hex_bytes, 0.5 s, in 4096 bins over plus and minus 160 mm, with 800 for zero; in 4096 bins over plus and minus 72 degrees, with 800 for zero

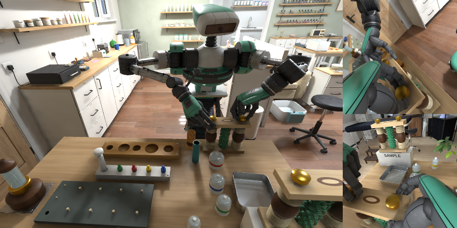R 152 379 572, 70 71 -4, -5 -1 -100, 52, tips 15 13 124, 24 80 125, 7 80 125, -10 43 56, -22 42 51. L 277 357 568, -1 100 0, 96 1 -27, 21, tips 15 -28 124, 24 -64 125, 6 -64 125, -10 -42 56, -22 -42 51. Base. Camera 530, -1 51 86, 100 2 0

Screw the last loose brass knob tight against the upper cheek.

8008008008008008009BA8008008008008008008008008008008008008008008008098067F68027FF932EF1800800800800800800800800800800800800800800800800800800
